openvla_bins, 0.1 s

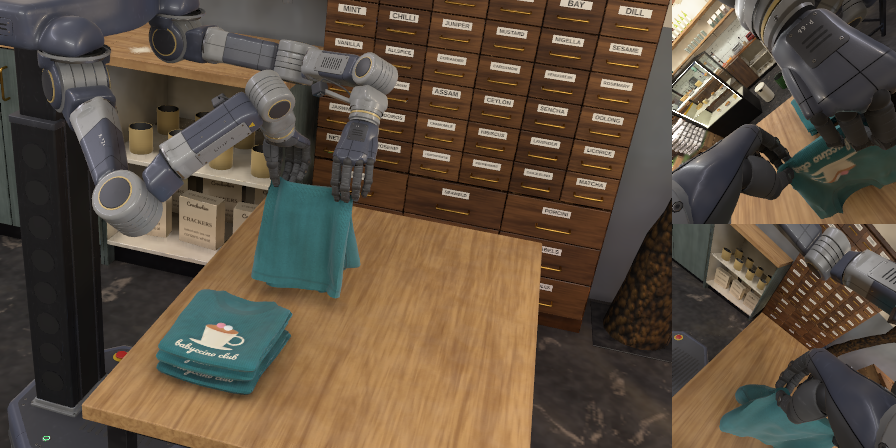R -115 -85 1524, -9 89 46, 26 -42 87, 0, tips 15 44 121, 22 59 125, 4 60 123, -13 56 122, -27 58 109. L 13 -60 1499, -9 90 43, 25 -40 88, 2, tips 16 -42 123, 22 -59 125, 4 -58 125, -12 -53 121, -28 -55 109. Base. Camera 1642, 9 -89 -44

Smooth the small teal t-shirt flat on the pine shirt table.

128 128 128 128 128 128 0 128 128 128 128 128 128 128 128 128 128 128 128 128 128 128 128 128 128 128 128 128 0 128 128 128 128 128 128 128 128 128 128 128 128 128 128 128 128 128 128
